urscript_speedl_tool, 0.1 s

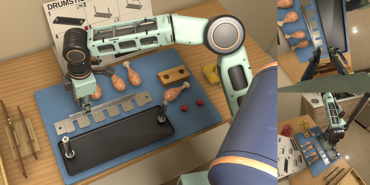R -121 865 535, -1 100 0, 42 0 -91, 28. Base. Camera 1037, 5 82 57, 100 -6 0

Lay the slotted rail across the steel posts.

speedl(in_tool([0.132, -0.109, 0.142, 0.00, 0.00, 0.00]), a=5)
rq_move(215)
set_base([0.000, 0.000, 0.00])
